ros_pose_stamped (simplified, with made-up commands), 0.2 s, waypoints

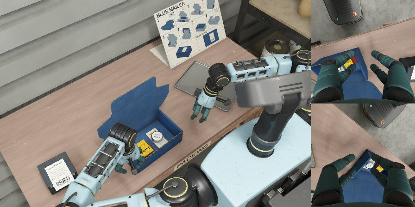R 404 -120 166, 9 24 -97, -68 73 12, 36, tips 19 -26 131, 19 26 131, -19 26 131, -19 -25 131. L 361 228 159, 6 -7 -100, 21 98 -6, 36, tips 19 26 131, 19 -26 131, -19 -26 131, -19 26 131. Base. Camera -154 451 1193, 53 -34 -78, -55 -84 0
right_pose: {position: {x: 0.4036, y: -0.1203, z: 0.1661}, orientation: {x: -0.356, y: 0.925, z: 0.097, w: 0.085}}
right_gripper: {position: 0.0358}
right_thumb: {thumb_x: 0.0190, thumb_y: -0.0258, thumb_z: 0.1308}
right_index: {index_x: 0.0186, index_y: 0.0262, index_z: 0.1311}
right_middle: {middle_x: -0.0186, middle_y: 0.0259, middle_z: 0.1312}
right_ring: {ring_x: -0.0186, ring_y: -0.0254, ring_z: 0.1313}
left_pose: {position: {x: 0.3607, y: 0.2276, z: 0.1594}, orientation: {x: 0.103, y: 0.994, z: -0.032, w: 0.035}}
left_gripper: {position: 0.0357}
left_thumb: {thumb_x: 0.0187, thumb_y: 0.0261, thumb_z: 0.1312}
left_index: {index_x: 0.0186, index_y: -0.0258, index_z: 0.1311}
left_middle: {middle_x: -0.0186, middle_y: -0.0257, middle_z: 0.1312}
left_ring: {ring_x: -0.0186, ring_y: 0.0258, ring_z: 0.1312}
base: {forward: 0.0000, left: 0.0000, turn_left: 0.000}

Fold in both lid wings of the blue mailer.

right_pose: {position: {x: 0.4660, y: -0.1340, z: 0.1837}, orientation: {x: -0.442, y: 0.882, z: 0.120, w: 0.112}}
right_gripper: {position: 0.0361}
right_thumb: {thumb_x: 0.0190, thumb_y: -0.0260, thumb_z: 0.1308}
right_index: {index_x: 0.0186, index_y: 0.0265, index_z: 0.1313}
right_middle: {middle_x: -0.0186, middle_y: 0.0262, middle_z: 0.1313}
right_ring: {ring_x: -0.0186, ring_y: -0.0258, ring_z: 0.1314}
left_pose: {position: {x: 0.3914, y: 0.2501, z: 0.1715}, orientation: {x: 0.197, y: 0.976, z: -0.061, w: 0.072}}
left_gripper: {position: 0.0355}
left_thumb: {thumb_x: 0.0187, thumb_y: 0.0260, thumb_z: 0.1317}
left_index: {index_x: 0.0186, index_y: -0.0257, index_z: 0.1314}
left_middle: {middle_x: -0.0186, middle_y: -0.0261, middle_z: 0.1315}
left_ring: {ring_x: -0.0186, ring_y: 0.0256, ring_z: 0.1313}
base: {forward: 0.0001, left: 0.0000, turn_left: 0.000}
